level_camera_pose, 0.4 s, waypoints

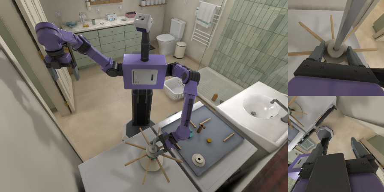R -371 441 567, 0 100 0, -100 0 -4, 94. L 96 853 395, -77 61 -19, -24 0 97, 70. Base. Camera 1022, 3 70 71, 100 -4 0
R407610392500600500400500496094 L524713349423561481476500597070 B500500500

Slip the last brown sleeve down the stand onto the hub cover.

L537706354420558483480500598062
